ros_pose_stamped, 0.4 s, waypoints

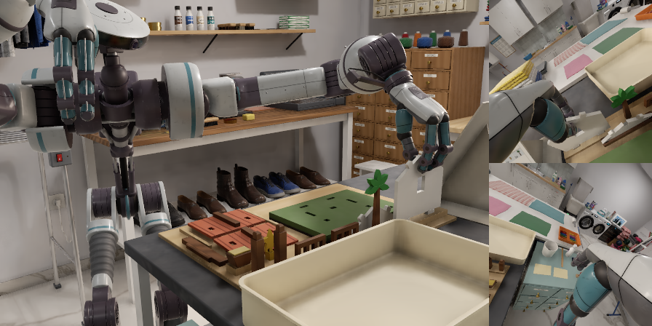R 778 -42 321, 0 0 -100, 100 0 0, 119, tips 21 -14 152, 30 130 154, 6 130 155. L 682 607 146, 4 1 -100, -93 -37 -4, 3, tips 21 -45 153, 29 -68 155, 6 -69 154. Camera 1518 12 396, -94 24 -24, 26 97 -3
right_pose: {position: {x: 0.7780, y: -0.0425, z: 0.3210}, orientation: {x: -0.707, y: -0.707, z: 0.000, w: 0.000}}
right_gripper: {position: 0.1190}
right_thumb: {thumb_x: 0.0213, thumb_y: -0.0135, thumb_z: 0.1519}
right_index: {index_x: 0.0300, index_y: 0.1295, index_z: 0.1536}
right_middle: {middle_x: 0.0057, middle_y: 0.1302, middle_z: 0.1545}
left_pose: {position: {x: 0.6824, y: 0.6072, z: 0.1460}, orientation: {x: -0.827, y: 0.562, z: -0.013, w: 0.017}}
left_gripper: {position: 0.0026}
left_thumb: {thumb_x: 0.0214, thumb_y: -0.0454, thumb_z: 0.1534}
left_index: {index_x: 0.0291, index_y: -0.0679, index_z: 0.1548}
left_middle: {middle_x: 0.0062, middle_y: -0.0690, middle_z: 0.1544}

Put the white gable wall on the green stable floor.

right_pose: {position: {x: 0.7777, y: -0.0428, z: 0.3213}, orientation: {x: -0.707, y: -0.707, z: 0.000, w: 0.000}}
left_pose: {position: {x: 0.6548, y: 0.5779, z: 0.1968}, orientation: {x: -0.827, y: 0.562, z: -0.013, w: 0.017}}
left_gripper: {position: 0.0000}
left_thumb: {thumb_x: 0.0237, thumb_y: -0.0649, thumb_z: 0.1468}
left_index: {index_x: 0.0293, index_y: -0.0556, index_z: 0.1503}
left_middle: {middle_x: 0.0058, middle_y: -0.0637, middle_z: 0.1520}
